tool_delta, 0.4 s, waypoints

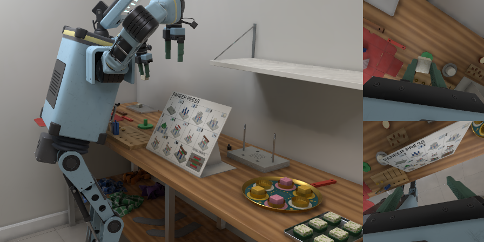R -29 161 1644, 0 100 0, 43 0 -90, 110. L -200 314 2192, 12 98 15, 76 0 -65, 33. Base. Camera 603, 0 25 97, 100 -2 0

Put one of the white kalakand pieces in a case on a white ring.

R500500500500500500500 L459538453502499488499 B500499500
